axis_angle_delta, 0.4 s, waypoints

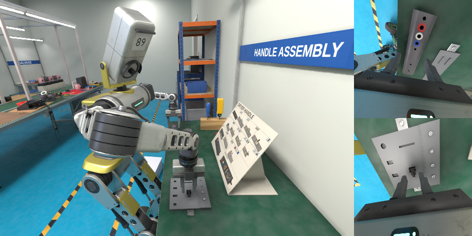R 367 -166 47, -1 0 -100, 96 26 0, 32. L 151 411 43, 5 -23 -97, 97 23 0, 62. Base. Camera 466 -655 524, -25 90 -35, 97 25 -4

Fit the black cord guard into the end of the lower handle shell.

right position: 0.1 0.1 -2.1; rotation: -0.84 -0.43 -0.33 2.1
base: 0.0 0.0 0.0
